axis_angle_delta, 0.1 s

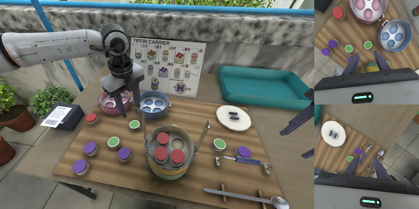R 362 -342 224, 1 0 -100, -94 -34 -1, 55. L 480 151 163, 1 0 -100, 80 -60 1, 58. Base. Camera 150 9 548, 69 8 -72, 11 -99 0

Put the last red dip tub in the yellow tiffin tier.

right position: 0.0 0.0 0.0; rotation: -0.94 0.18 -0.30 0.1
left position: 0.7 5.2 -1.0; rotation: -0.44 0.44 0.78 5.1
base: 0.0 0.0 0.0
